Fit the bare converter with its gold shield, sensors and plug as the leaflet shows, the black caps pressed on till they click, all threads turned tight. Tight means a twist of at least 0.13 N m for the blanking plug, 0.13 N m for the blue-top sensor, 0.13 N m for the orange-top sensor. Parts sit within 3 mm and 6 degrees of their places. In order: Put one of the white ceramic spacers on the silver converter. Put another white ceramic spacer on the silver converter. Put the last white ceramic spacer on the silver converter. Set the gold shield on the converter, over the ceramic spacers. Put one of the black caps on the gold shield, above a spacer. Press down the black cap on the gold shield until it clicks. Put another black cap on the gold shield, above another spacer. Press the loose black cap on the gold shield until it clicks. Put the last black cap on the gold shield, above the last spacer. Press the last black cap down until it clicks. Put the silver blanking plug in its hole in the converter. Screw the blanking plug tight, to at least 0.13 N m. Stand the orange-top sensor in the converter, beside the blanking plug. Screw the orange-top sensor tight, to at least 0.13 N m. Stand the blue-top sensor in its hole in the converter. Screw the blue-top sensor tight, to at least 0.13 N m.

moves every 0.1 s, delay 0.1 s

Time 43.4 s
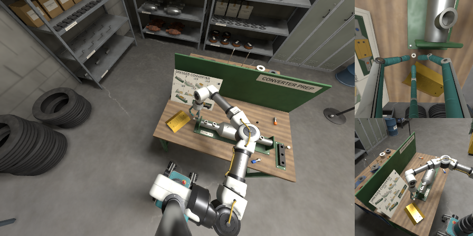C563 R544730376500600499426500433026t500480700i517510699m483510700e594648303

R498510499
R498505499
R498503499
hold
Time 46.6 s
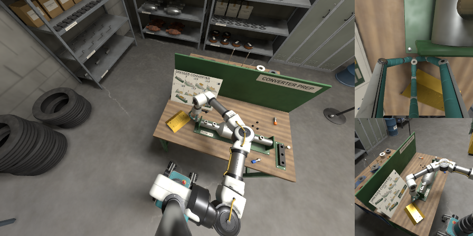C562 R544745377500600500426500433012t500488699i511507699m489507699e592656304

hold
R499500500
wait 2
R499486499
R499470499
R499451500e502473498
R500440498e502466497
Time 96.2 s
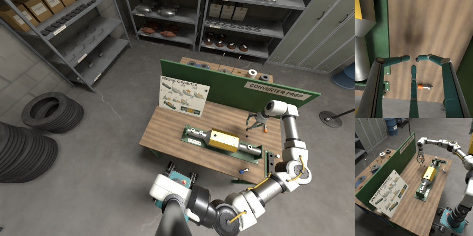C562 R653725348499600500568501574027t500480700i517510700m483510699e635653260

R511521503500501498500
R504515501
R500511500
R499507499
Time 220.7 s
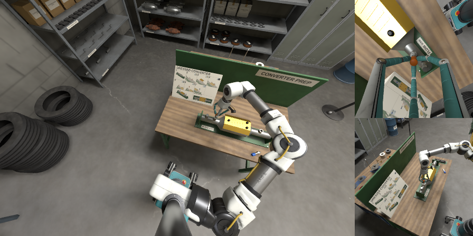C562 R583704364500600500400500509018t500484699i513508700m486508700e614621280

R499498499500570500500t500510497i486492495m514490494
R499498499500570499500t500511496i486491494m515490493e493489500
R499498499500559499500m515489494
R499498499500538499500
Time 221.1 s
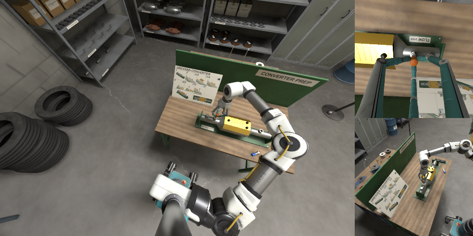C562 R582704364500600500436500577018t500485699i513508700m487508700e612618280

Ri485492494
hold
hold
hold
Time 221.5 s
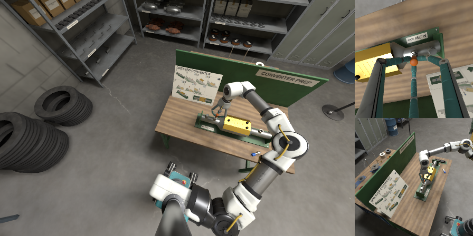C562 R583704364500600500456500590018t500485699i513508700m487508700e611616280

R499499499500492500500t500508498i489494496m511492496
R499500499500482500500t500503499i496498499m504497499
R499500499500464500500t500499500i501500500m499500500
R499501499500448500500t500499500i502500500m499501500
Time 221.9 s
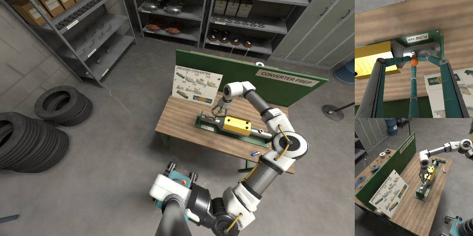C562 R583704364500600500446500584019t500485699i513509700m486508700e611616280

R499505499500438500500t500498500i502500500
R499510499500433500500t500498500i502500500m499502500
R498513499500432500500t500494500i505502500m495504500e507517502
R498515500500431500500m495503499e506518503
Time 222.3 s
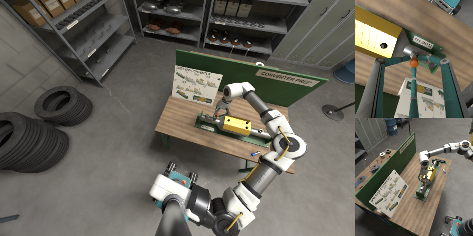C562 R583706364500600500405500531025t500482699i516510700m484510700e613620280

R498515500500431500500m497501499e504516504
R498516500500431500500
R499516499500431500500
R499515499500431500500t500502500i496498499m502499500
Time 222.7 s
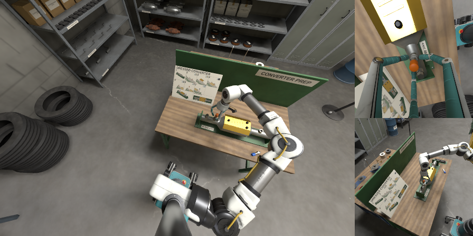C562 R583711364500600500410500456033t500477699i520512700m480511699e615625281

R499510499500431500500t500504500i495497499m504498500
R498505499500435500500t500504500i495497500
R498501499500453500500t500504500i496498500m504498500
R498499499500473500500t500504500i496498500m504498500
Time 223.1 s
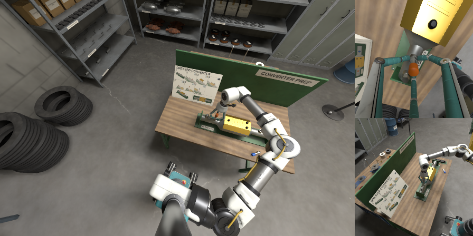C562 R582715364500600500465500406024t500482699i515509700m484509699e616631282

Rt500505500i496497500m504498500
Rt500499500i496497500m504498500
Rt500506498i493495497m508496497
Rt500513495i485491493m516491493
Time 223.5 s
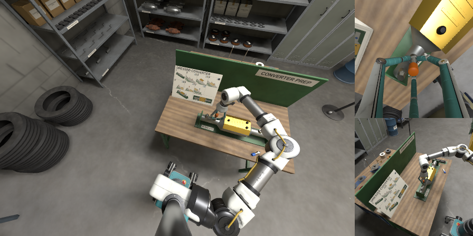C562 R582715364500600500480500402019t500482700i512508700m486508700e617632282

R499499500500510500500t500519493i478487490m522487490
R498499500500526500500
R498498500500541499500e498495500
R499498500500550499500t500517494i478489490
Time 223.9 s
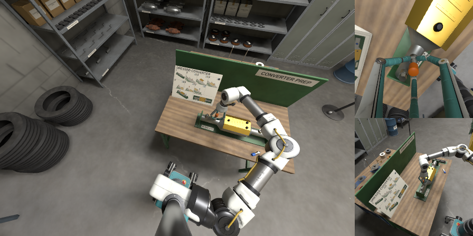C562 R582715364500600500465500406017t500485699i512506699m488509699e617632282

R499498499501554499500i477489490m520485491
R499498499501555500500e498492499
R499498499501550500500
R498498500500541500500m519482490
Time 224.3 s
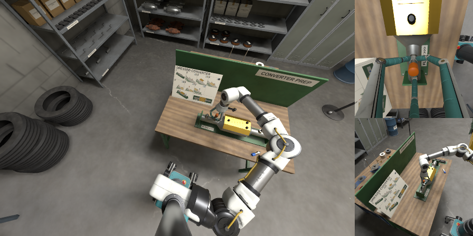C562 R582715364500600500418500442017t500485699i512506699m489511699e616629282

R498498499500533500500m517479490
R498498500500529500500
R498498500500527499500
R498498500500526499500
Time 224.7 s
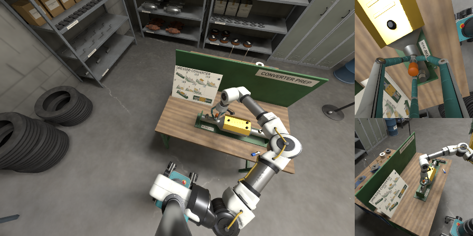C562 R582715364500600500403500477017t500484699i512506699m489510699e615627282

R498498500500526499500i476491490m517480491
R498498500500526500500i475492490m515479491
R499498499500526500500i475493490m514477491
R499498499501526500500
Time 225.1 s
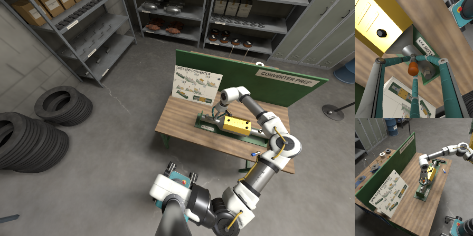C562 R582715364500600500400500506017t500484699i513505699m490511699e614626282

R498498499500525499500
R499498499500526499500i473494490m513477491
R498498499500526500500i472496490m513476491
R498499499500526500500i471498489m512476491
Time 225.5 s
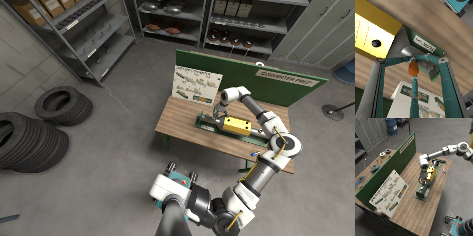C562 R582715364500600500406500534017t500484699i515503700m490510698e614625282

R498499499500522500500i469500489m511476492
Ri470498489m510476492
hold
Rt501517494i468500488m509475491
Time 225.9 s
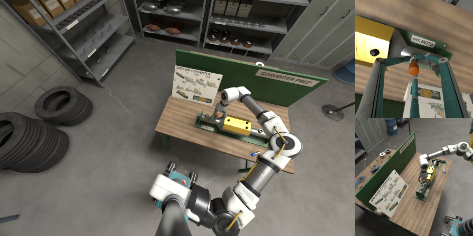C562 R582715364500600500415500553017t500484699i516503700m491510698e614625282

hold
Rt501517495i468501489
Rt501513496i479494492m511487494
Rt500504499i491500498m502493499
Rt500499500i500501500m499500500
Rt500499500i500502500m498500500
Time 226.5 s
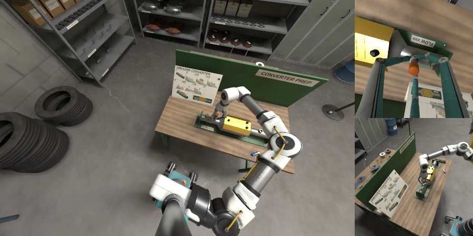C562 R582715364500600500416500554019t500483699i517503700m492511698e613624282

Rt500499500i501502500m498500500
Rt500499500i502502500m498500500
Rt500495500i506504500m493502500
Rt500493500i505505500m491501500
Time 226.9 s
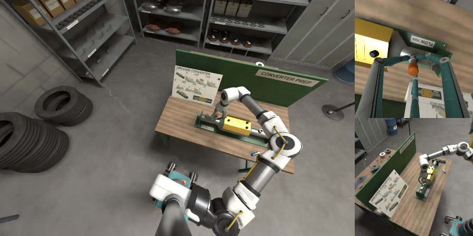C562 R582715364500600500416500554024t500480699i518505700m489512699e613624282

Rt500496500i502505500m493500501
Rt500501500m496499501
Rt500502500i499502500
hold
hold
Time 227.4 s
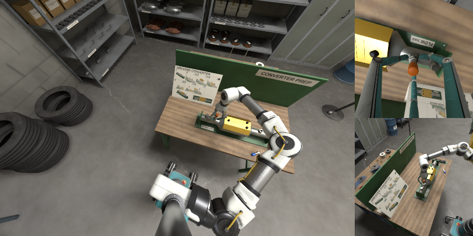C562 R582715364500600500416500554035t500476699i521512700m480512700e614624282

R499485499
R499471499e497486496
R499457499
R499453498
R502457495500494498500
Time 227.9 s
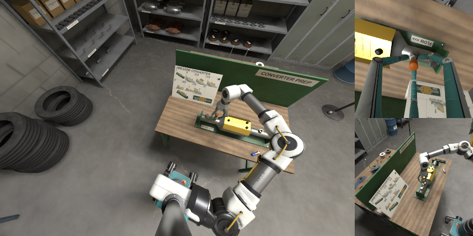C562 R582708364500600500416500554035t500476699i521512700m480512700e613621281

R507465491500487497500
R517477481501478495500
R525487473501470494500
R532494466500465493500
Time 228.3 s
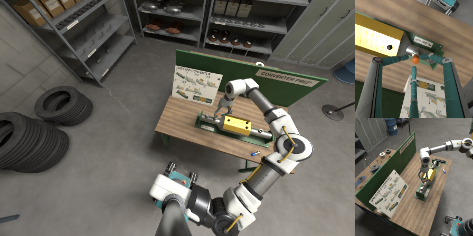C562 R585696362503600501410502544035t500476699i521512700m480512700e614615277

R536497463499462493500
R537498461498462492500
R538499461498461491500
R538499461497461491500
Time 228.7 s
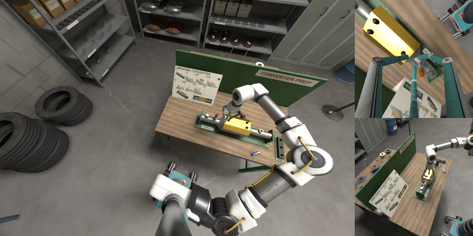C562 R597695351510599503401510505035t500476699i521512700m480512700e622614265

R538499461496461491500e523503457
R538499461495461490500
R537499460494461490500
R537499460493462490500
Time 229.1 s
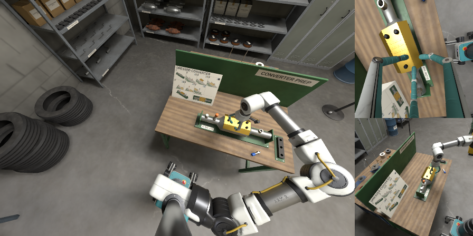C562 R610695338518598506410519461035t500476699i521512700m480512700e630615251

R537499460493462490500
R537499461492462489500
R537501461491462489500e514512454
R536504463490462488500
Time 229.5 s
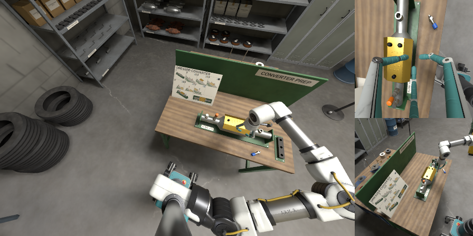C562 R623695325526596509437524426035t500476699i521512700m480512700e636618236

R534508465490463488500
R531514467489463488500e513529460
R529520469488463488500e512533462
R526526472487464488500e510532465
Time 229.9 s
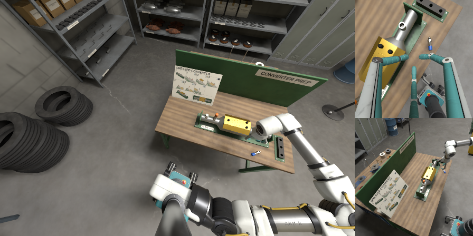C562 R636698314534593511477520405035t500476699i521512700m480512700e640624222

R524532474487464488500e508533466
R521538476486464487500e507534469
R520543477486465487500
R519545479485466487500
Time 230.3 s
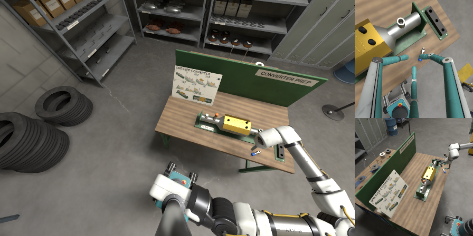C562 R645707306541590514520506402035t500476699i521512700m480512700e642634212

R518544481485467487500e502529476
R515540483486470488500
R513535485488475490500
R510527489490481492500
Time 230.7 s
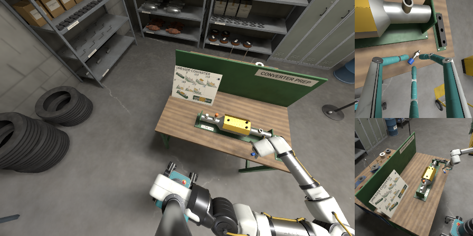C562 R651722299548586516554485417035t500476699i521512700m479512700e643643205

R508521493493486494500e500514490
R507517497e501512493
R507513499
R505509500
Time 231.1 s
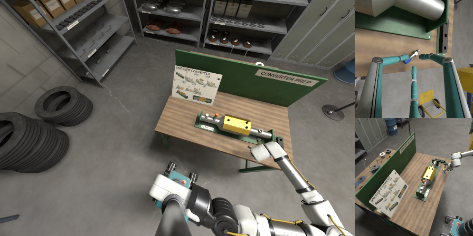C562 R655730296552584517566473430035t500476699i521512700m479512700e643647202

R503506500
R501504500
R501502500
hold
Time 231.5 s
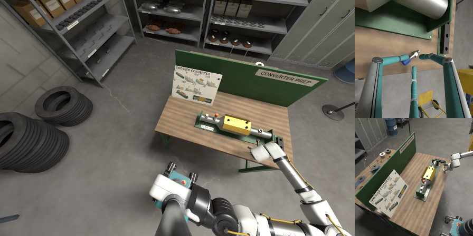C562 R657733297552584517567473431035t500476699i521512700m479512700e643648202

hold
R499499500
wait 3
R498509500
R498518500500501500500
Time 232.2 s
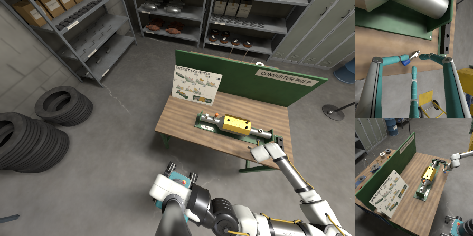C562 R657734297552584517567473431035t500476699i521512700m479512700e643648202

R498523500
R499522500
R498517500
R498512500
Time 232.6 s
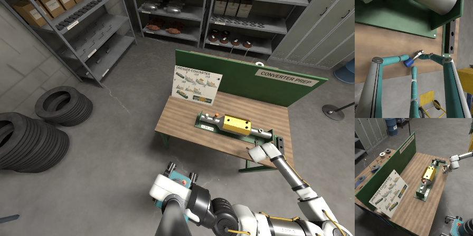C562 R657740297552584517566473430035t500476699i521512700m479512700e643649205

hold
R499502500
Rt500499500
Rt500502500i497499500m502498500
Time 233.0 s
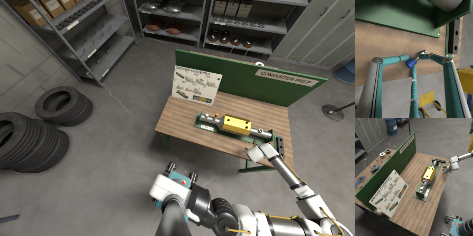C562 R657744297552584517566473430035t500477699i521512700m480513700e644650206

Rt500504500i495498500m504497500
Ri495498500m504497500
Rt500504500i499500500m504497500
Rt500504501m500499500
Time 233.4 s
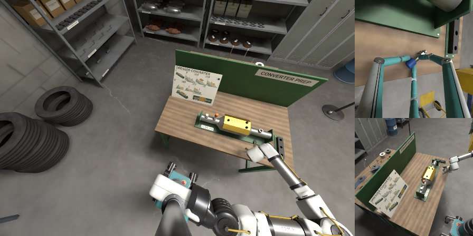C562 R657744297552584517566473430028t500481699i519511700m483510700e644650206

Rt500500501
Rt500502499i493496498m506496498
Rt500506497i489494496m511494496
Ri489494497m510494497
hold
Ri491495498
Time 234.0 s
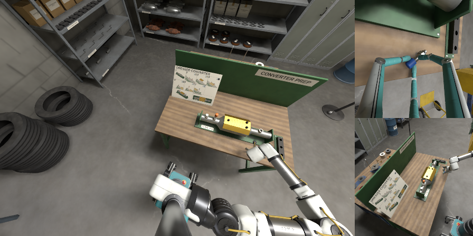C562 R657744297552584517566473430024t500483699i517510699m484509699e644650206

hold
Ri492496498
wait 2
R499486500
R499473501500501501500
R500463502505504506500t500506498m509492496
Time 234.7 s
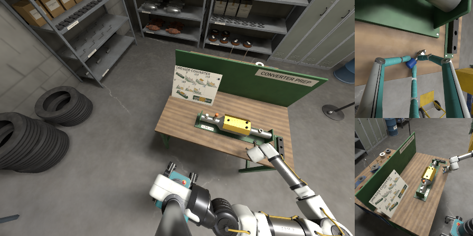C562 R657742297552584517566473430021t500483699i513508698m485510699e644650205

R501462503510508511500i500500501m508490496
R503462504515512516500t500507498m508489496
R505462507518514520500t500509498i498499500m509488496
R507463512519516523500t500509497i492495496m510488495
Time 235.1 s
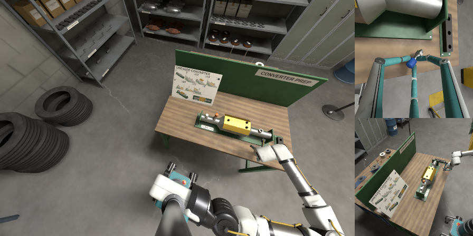C562 R658730299543588522561489422019t500483699i512507698m486509699e642650198

R508465517518517524500
R509468521517518525500t500510497
R511470524515518526500i495497498
R512471526514518527500t500510497m511489495
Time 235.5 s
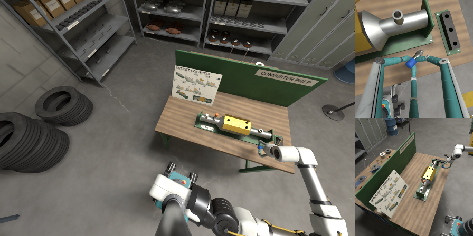C562 R659720305524591533543521412018t500482699i510506697m485508699e641652192

R512472528513518527500e503493511
R512473528511518528500e503492515
R511473528510517528500e504492519
R512474528508517529500e504493522
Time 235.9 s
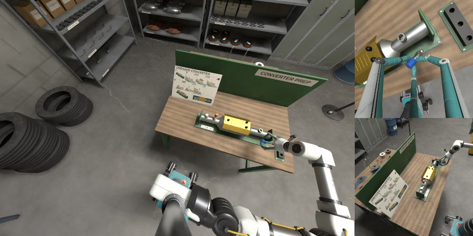C562 R662712315503590543515542411018t500482699i510506697m485508699e642651196

R512473528507517530500i496496499m511488495e504494526
R512473528505517530500e503494531
R511473528504516530500e504496534
R510475527502514529500e503497538
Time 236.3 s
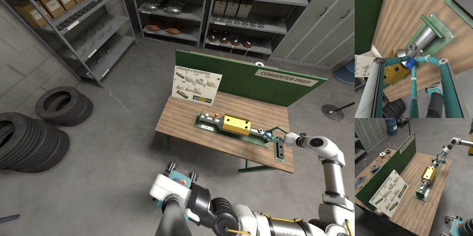C562 R665704325481584551482548414018t500482699i510506697m485508699e643648204

R509477525501513527500e504498539
R507482520500510523500
R505487515500508518500
R503493510500505512500
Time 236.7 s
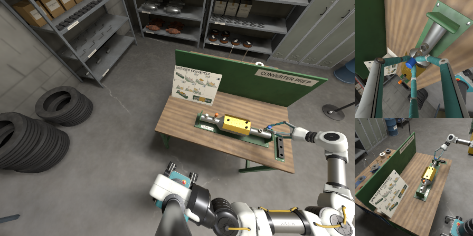C562 R667697333465576555457539419018t500482699i511506698m485508699e644646215

R501498506500504508500
R500502503
R499504502
R498503501t500509497i497496498m511487494
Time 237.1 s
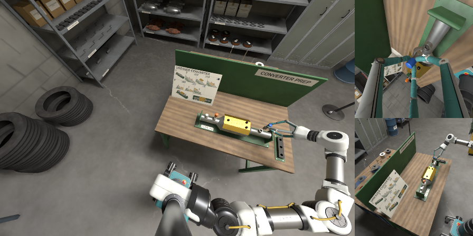C562 R668696335460572557450535421018t500482699i511506698m485508699e644647220

R498502500
hold
Rm510488495
R498499499
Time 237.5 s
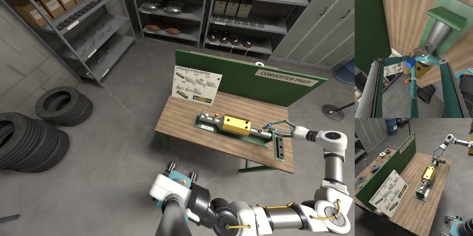C562 R668697335460572557450535421018t500481699i511505697m486508699e644648220

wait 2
R498506499498500501500
R497513498495500501500
R497517498
R498516498497500501500
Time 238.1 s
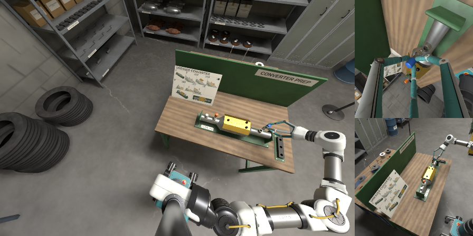C562 R668700335459573555450533420018t500481699i511505697m486508699e644648222

R498513498
R498510499t500508498i498498499m507491497
Rt500503499i499499500m502497499
Rt500499500i501500500m499500500
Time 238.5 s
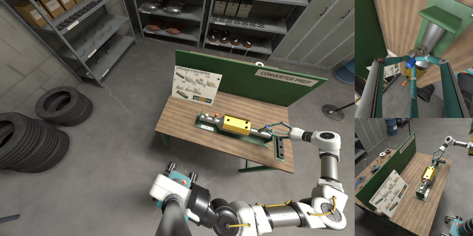C562 R668705335459574553450530419019t500481699i511505697m486508699e644650223

R498499499t500499500i501501500m499500500
Rt500498500i502501500m499501500
Rt500498500i503502500m498501500
Rt500495500i507504501m494503500
